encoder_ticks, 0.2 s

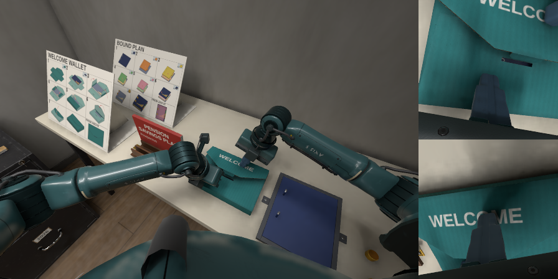R joints 35 42 -44 104 -121 86 82, 455 -192 54, 13 23 -97, -62 -74 -26, 0. L joints 58 15 -86 98 -133 66 43, 423 -79 42, 25 -38 -89, -67 -74 13, 0. Torso joints 403. Base. Head -10 46. Camera 107 -13 552, 69 -12 -72, -17 -99 0
2448,2529,1550,3232,671,3028,2985,0,2709,2224,1075,3160,539,2794,2539,0,403,0,0,2048,1937,2570

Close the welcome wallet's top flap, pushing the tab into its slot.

2446,2527,1548,3232,668,3027,2987,0,2704,2221,1070,3147,539,2788,2535,0,403,0,0,2048,1937,2569
